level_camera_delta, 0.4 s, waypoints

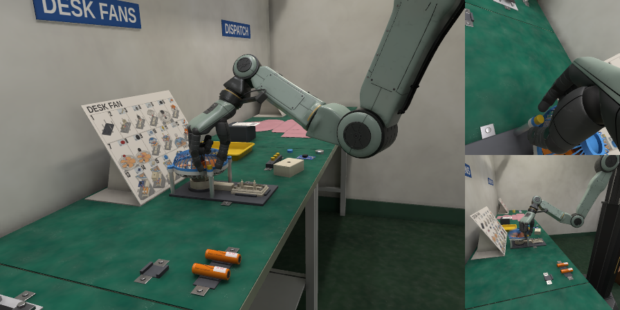R -74 256 904, -4 100 1, -93 -3 -37, 15, tips 19 32 149, 20 81 150, 8 51 88, -13 48 80. Base. Camera 1156, -1 25 97, 100 6 0

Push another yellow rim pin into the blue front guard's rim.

R500476500500500500499t500500500i500500500m499500501r500500500 B500500500
